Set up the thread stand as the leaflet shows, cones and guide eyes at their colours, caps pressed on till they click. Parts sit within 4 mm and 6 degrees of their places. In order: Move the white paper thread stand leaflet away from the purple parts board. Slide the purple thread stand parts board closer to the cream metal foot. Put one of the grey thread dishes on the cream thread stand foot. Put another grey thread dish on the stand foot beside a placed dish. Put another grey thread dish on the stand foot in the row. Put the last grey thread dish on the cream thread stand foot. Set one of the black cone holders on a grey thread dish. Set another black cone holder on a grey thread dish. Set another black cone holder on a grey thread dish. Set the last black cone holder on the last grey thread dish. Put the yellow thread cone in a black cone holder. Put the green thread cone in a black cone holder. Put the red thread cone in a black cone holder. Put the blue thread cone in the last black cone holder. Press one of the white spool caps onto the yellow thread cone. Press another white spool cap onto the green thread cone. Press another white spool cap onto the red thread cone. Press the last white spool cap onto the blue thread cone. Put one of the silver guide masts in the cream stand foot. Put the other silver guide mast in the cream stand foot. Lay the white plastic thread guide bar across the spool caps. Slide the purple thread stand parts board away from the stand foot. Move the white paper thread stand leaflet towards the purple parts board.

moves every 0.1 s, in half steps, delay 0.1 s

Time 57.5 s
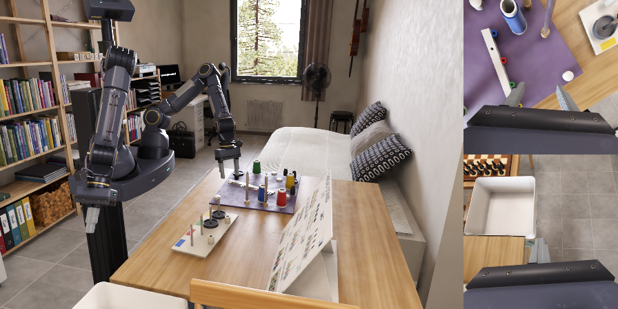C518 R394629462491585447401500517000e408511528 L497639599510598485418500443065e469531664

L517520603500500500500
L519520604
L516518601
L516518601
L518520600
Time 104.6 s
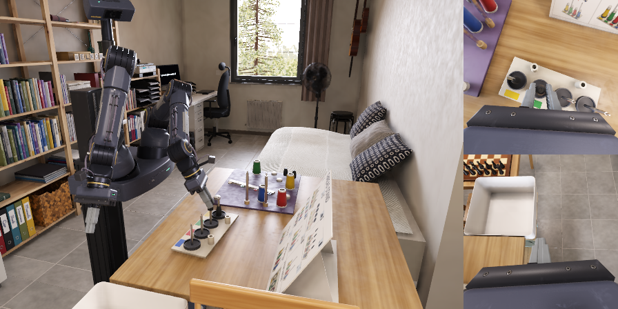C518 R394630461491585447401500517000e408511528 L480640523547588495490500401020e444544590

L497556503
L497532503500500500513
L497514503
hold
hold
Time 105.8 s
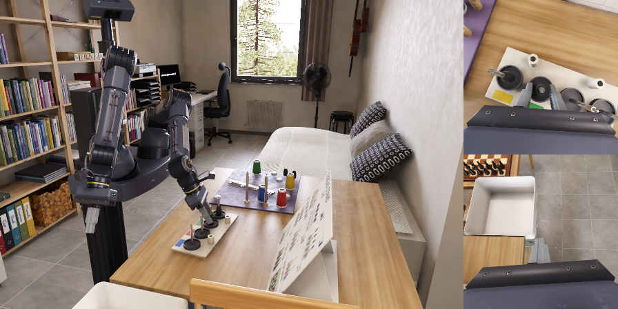C518 R394630461491585447401500517000e408511528 L480653523547588496490501400033e444552586

L500424506499500501500
L504408513500500503500
L510404526500500503500
L519412545500498503500
L528434567501500504500
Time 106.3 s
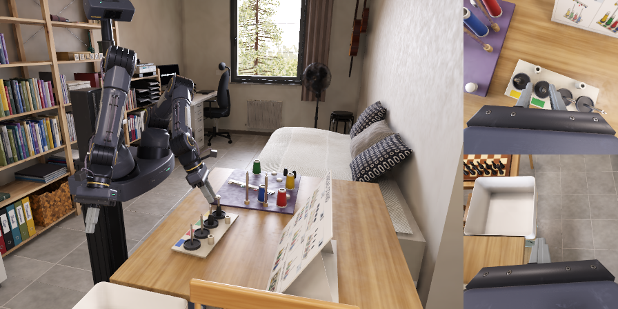C518 R394630461491585447401500517000e408511528 L482631527545589495490500401033e445539595

L535458584
L542482597e529460571
L542500597500498503500
L542510594
L542514597500500503500
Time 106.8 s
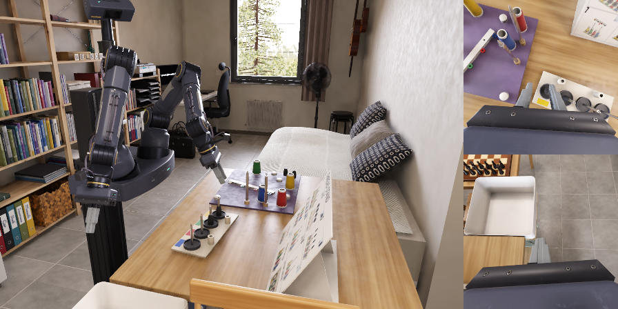C518 R394630462491585447401500517000e408511528 L493624550543590496490500400033e451526613

L543514596
L545514597501500501500
L548514594501500501500
L551512592500500503500
L556514592e528504561
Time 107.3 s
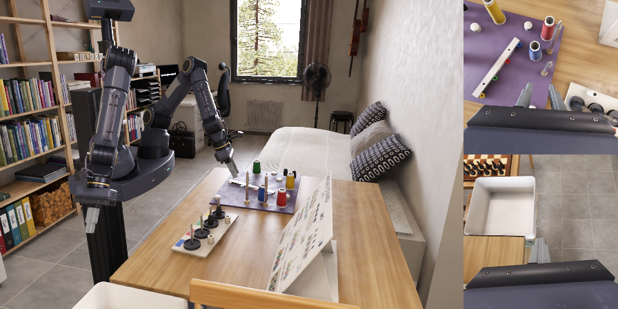C518 R394630461491585447401500517000e408511528 L505628576541591496490500401033e456522629

L555514588501500501500e528508558
L556514586501498501500
L561512585500498503500
L562512584
L564514583
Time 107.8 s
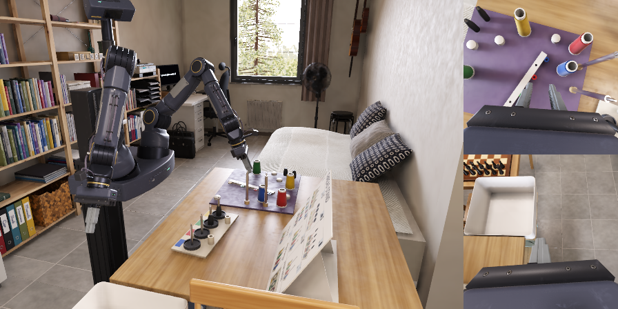C518 R394629462491585447401500517000e408511528 L522632599539592496490500400033e463524645

L565514581501500501500
L567514583500500503513
L567514580500500503500
L567512577
L568512576501500501500
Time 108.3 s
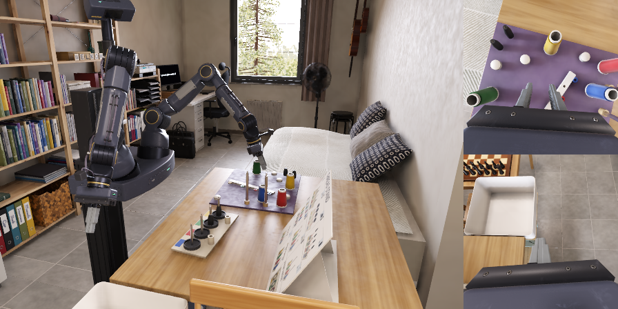C518 R394629462491585447401500517000e408511528 L540637621537593496490500400034e470531659

L568512576500500503500e527552551
L571514576
L571514576500500500500
L569512567501500501500
L563510561
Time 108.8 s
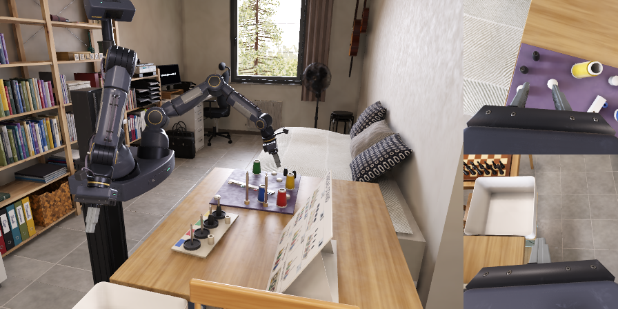C518 R394629462491585447401500517000e408511528 L560641642535594497490500400046e477545672

L548508551500500500500
L529504533
L513500515500500500500
hold
hold
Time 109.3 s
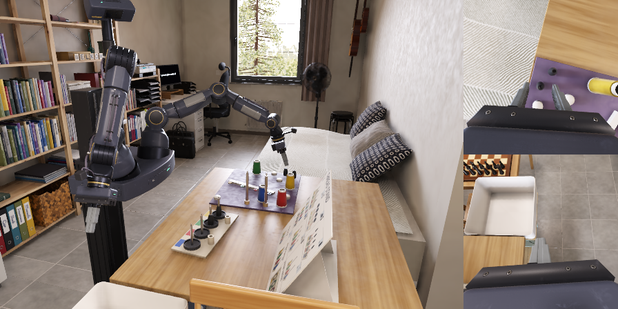C518 R394629462491585447401500517000e408511528 L569642651534594496490500401046e481555675

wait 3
L499498499
hold
hold
L497500500
hold
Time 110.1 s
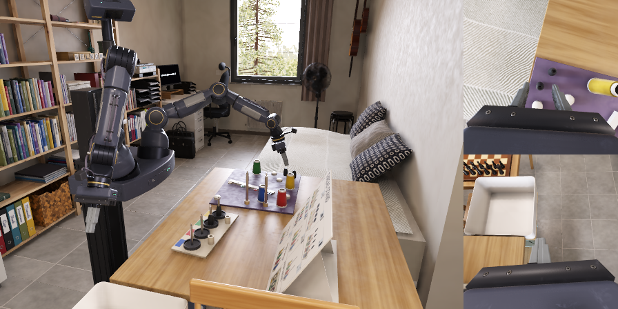C518 R394629462491585447401500517000e408511528 L569642651534594497490500400046e481555674

L497498500
L497504500
L499518501
L499536501
L499546501
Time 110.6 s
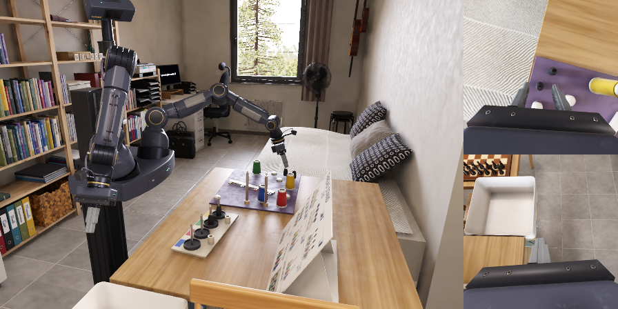C518 R394629462491585447401500517000e408511528 L569645651534594497490500401046e482556674

L497544500
L499532501
L499518501
hold
hold
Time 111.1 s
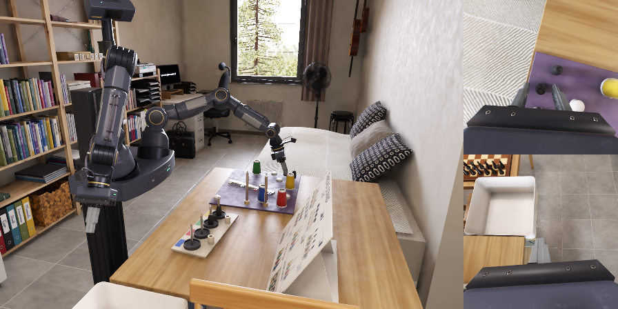C518 R394629462491585447401500517000e408511528 L569655651534594497490500400046e484562674

L497498500500500500463
hold
hold
hold
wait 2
L499498501
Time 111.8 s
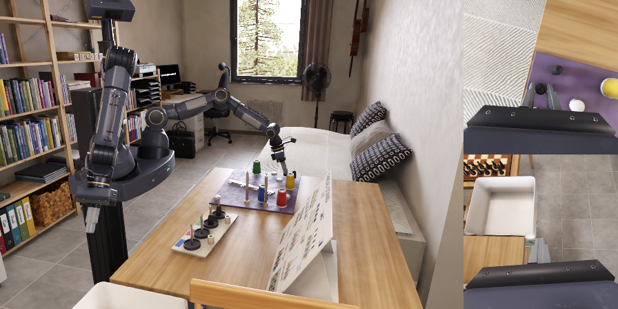C518 R394629462491585447401500517000e408511528 L569655651534594497490500400021e484562674

hold
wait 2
L496478496
L492456488500502500500
L480440469500504500500e486458499
L466436447500506500500e482448495
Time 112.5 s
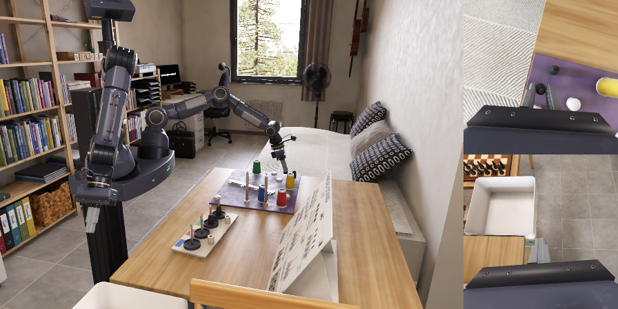C518 R394629462491585447401500517000e408511528 L569650650534594497490500401020e483559673

L460436431
L457440426500504500500
L453448424500504500500
L449454422500504500500
L448458418500504500500
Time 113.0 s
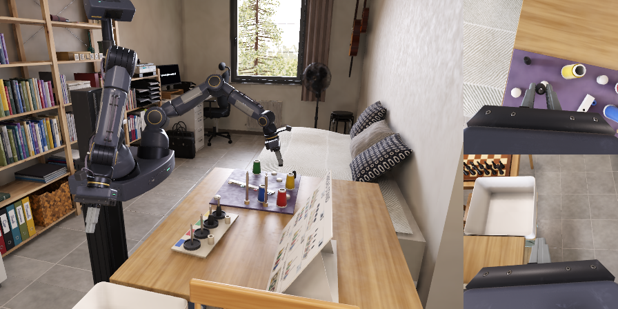C518 R394629462491585447401500517000e408511528 L558634632534594495485500401020e477543668

L446462417499504501500
L446466417499506501500
L445468418500508500500
L443468416500508500500e485478465
L445468418500506500500e488484465
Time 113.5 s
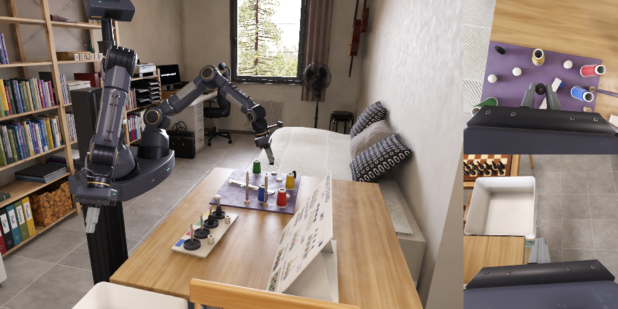C518 R394629462491585447401500517000e408511528 L544624608534594493480500402020e472533658

L443470416500506500500
L443472416500506500500
L443474416500506500500
L443474416499506501500
L444474414499506501500
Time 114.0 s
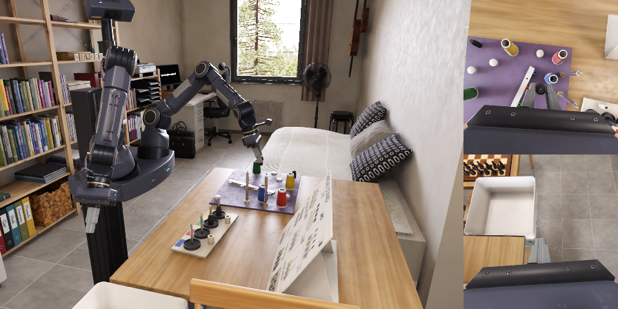C518 R394629462491585447401500517000e408511528 L529617585534594492475500403020e467528647

L442478415500506500500
L439482415500506500500e490502447
L441484413500506500500e490506447
L443490416500506500500e489508443
L441494416500506500500e486510440
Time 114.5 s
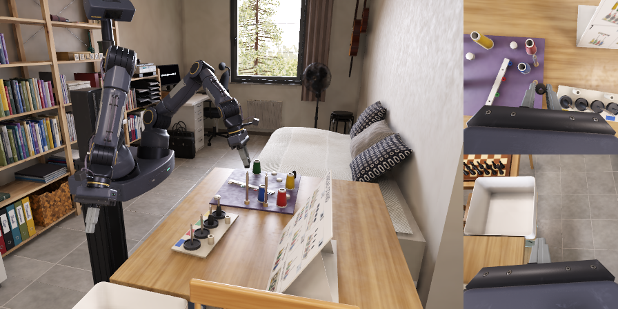C518 R394629462491585447401500517000e408511528 L514611561533594490469500405020e463527633

L440498419499506499500e485514441
L439504418499506499500
L439512418500506500500
L440516419499506501500
L440524419497506500500
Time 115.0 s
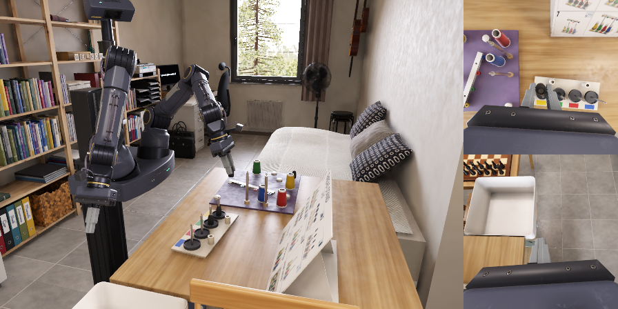C518 R394629461491585447401500517000e408511528 L497612538532594488464501407020e458531616

L442530423499506499500
L441538426500506500500
L441544429500506500500
L445548433
L452548441497504500500
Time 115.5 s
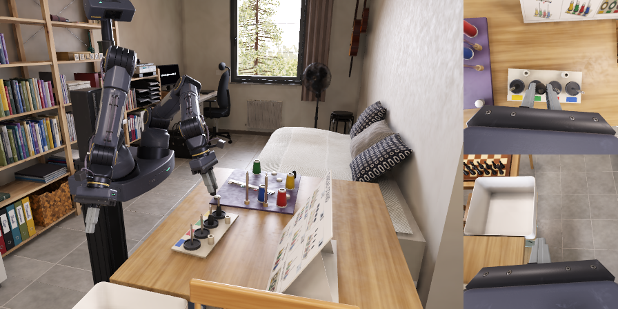C518 R394630461491585447401500517000e408511528 L481622516531594487459501409020e451542597

L464540460497504500500
L476526476e493532477
L489512491
L497502500500502500500
L499498501
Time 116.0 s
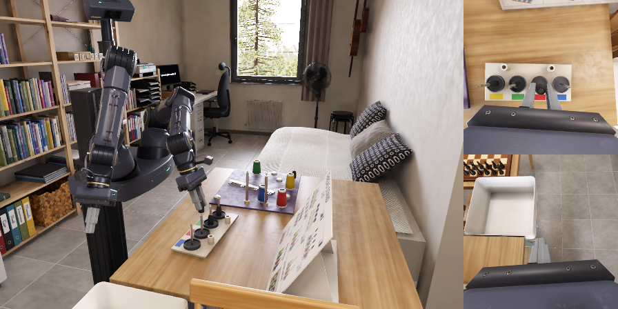C518 R394630461491585447401500517000e408511529 L473631505531594485457500410020e447551588

hold
hold
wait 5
L500498506
hold
hold
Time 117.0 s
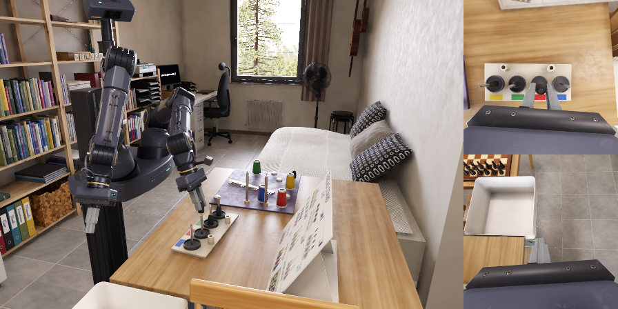C518 R394630461491585447401500517000e408511529 L473631505531594485456500410020e447551588

hold
L498510504
L497524506
L497542506
L498558504
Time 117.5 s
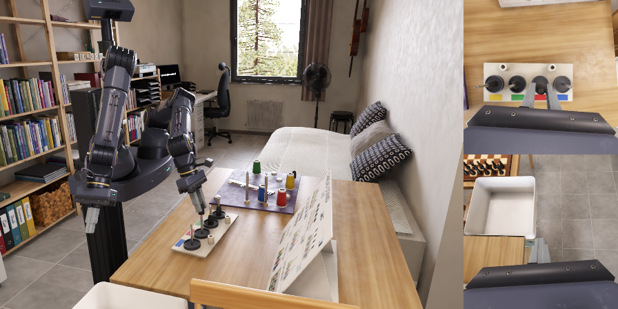C518 R394630461491585447401500517000e408511529 L473634506531594485456500410020e447552588

L498572504
L498572504
L498556504
L498532504500498500512
L498514504
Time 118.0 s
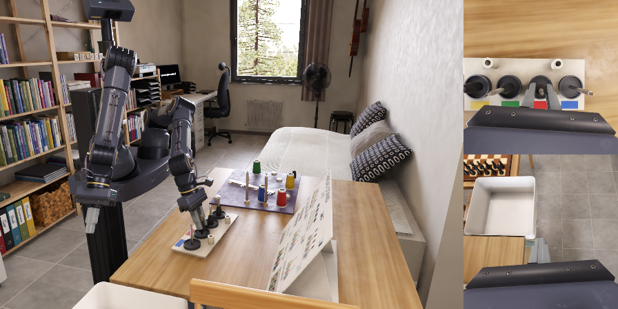C518 R394630461491585447401500517000e408511529 L473651506531594485457500410020e447561584

hold
hold
hold
hold
hold
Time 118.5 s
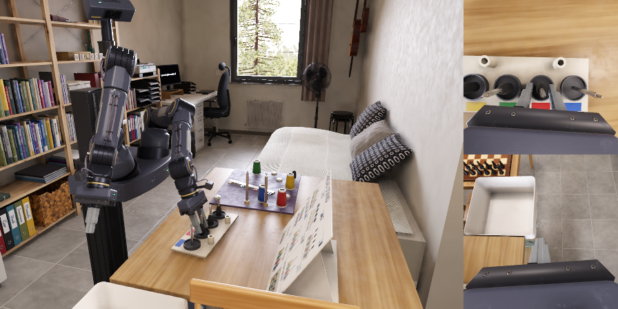C518 R394630461491585447401500517000e408511529 L473653506531594485457500410032e447562584

hold
L499476501
L498450504
L501424507499498499500
L505408514500498497500
L512408535500498497500e512436540
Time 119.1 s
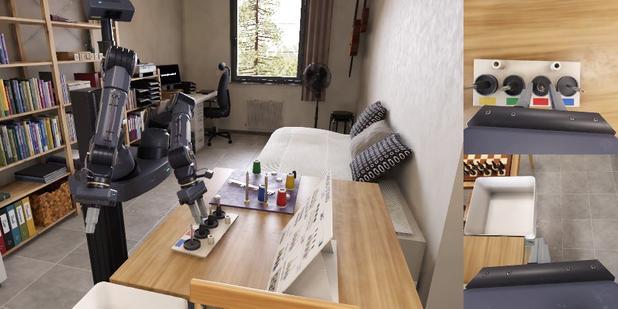C518 R394630461491585447401500517000e408511529 L474641507532594485458500409032e447556586

L523420558499496499500e523430555
L536446581500496497500e528432567
L538476593500496497500
L539496597
L543506601499496499500
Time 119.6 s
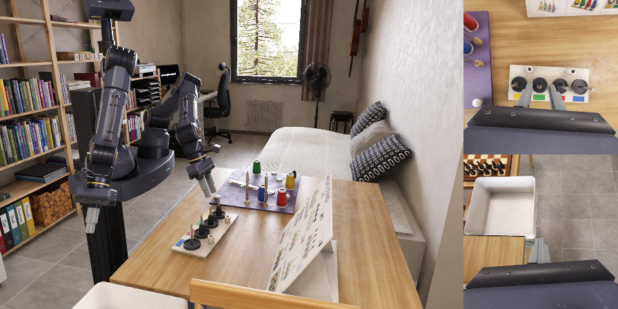C518 R394630462491585447401500517000e408511528 L482627525535593485461500408032e452537601

L543512601
L543512601500498497500
L540510598500498497500e520478560
L545510597
L550510595499496499500
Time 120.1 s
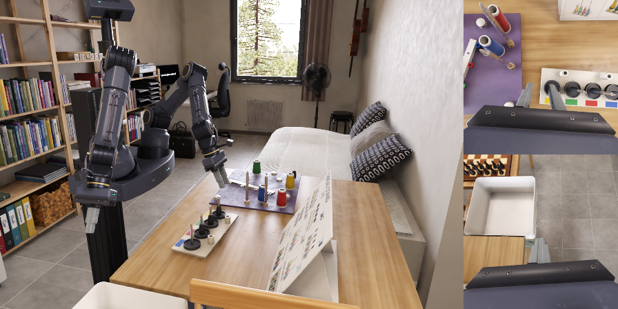C518 R394630461491585447401500517000e408511528 L493630552537592485462500407032e457528619

L553510592
L556510589501498499500
L560510591500498497500
L562510587
L568510587499498499500
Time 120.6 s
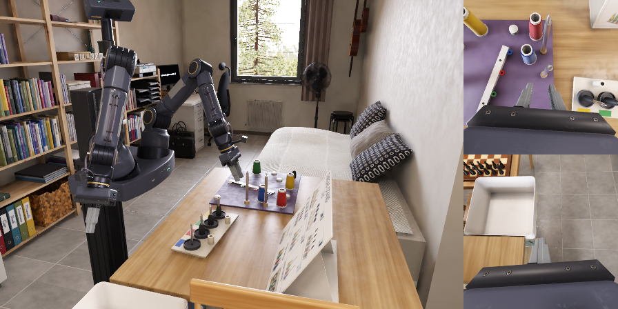C518 R394630461491585447401500517000e408511528 L509633577538591486465500407032e462525634

L569510583499496499500e527516557
L571510582e528520558
L570508577500498497500e524522554
L574508579500496497500
L575508577500496497500
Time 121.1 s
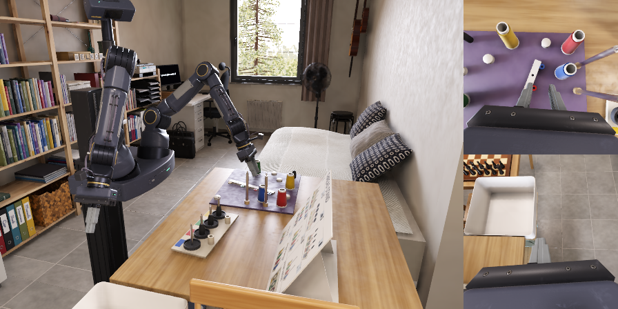C518 R394629462491585447401500517000e408511528 L529636599540591486467500406032e468529650

L574508573499496496513
L576508572
L580508573497498497500
L578510572499496499500
L579508569500496497500
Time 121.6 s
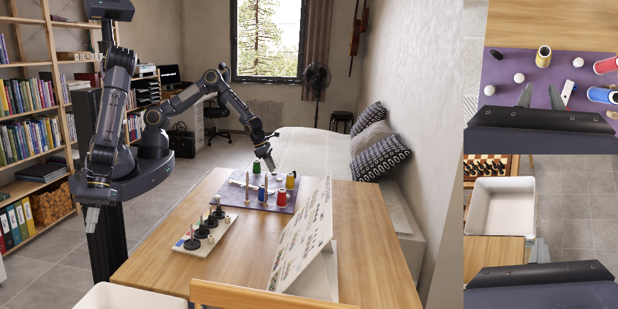C518 R394629462491585447401500517000e408511528 L550639619542590486470500405039e475538664

L580508568499498496500
L580506568499498496500
L579506566
L572506559499498499500
L554506545499496499500
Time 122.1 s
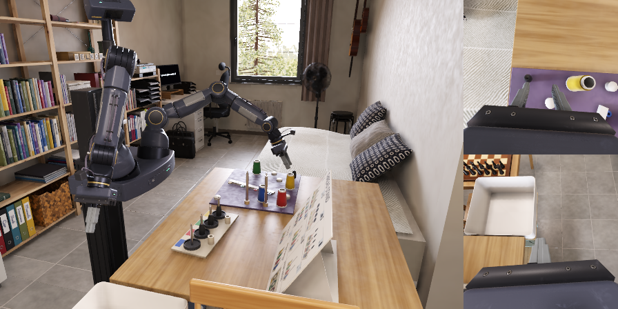C518 R394629462491585447401500517000e408511528 L572641637544589487472500404045e481554673

L534502529
L514498512
L504498504
hold
hold
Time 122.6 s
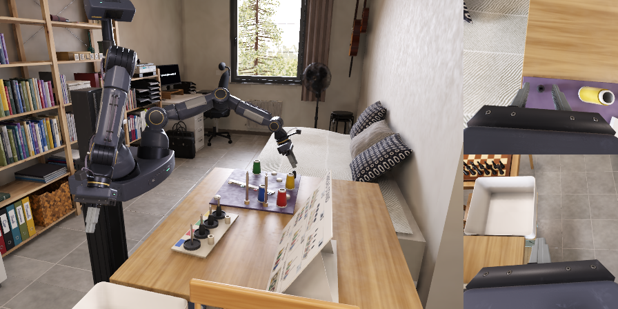C518 R394629462491585447401500517000e408511528 L579642643545589487473500404045e483562674

L497498500
hold
L497498500
L497498497
hold
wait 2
